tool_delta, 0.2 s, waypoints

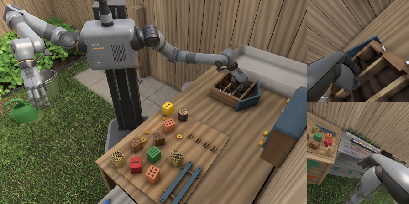R -518 623 728, 1 100 0, 37 -1 -93, 96, tips 17 -13 122, 29 106 123, 6 107 125, -18 107 121. L 473 891 1038, 7 100 2, -73 4 68, 2, tips 16 -36 123, 24 -54 124, 6 -54 124, -14 -43 56. Base. Camera 946, -4 68 73, 100 5 0

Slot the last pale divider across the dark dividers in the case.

R500500500500499501500t500500500 L500500504500501500499t507468485i498520490m500516491r500500500 B500500500
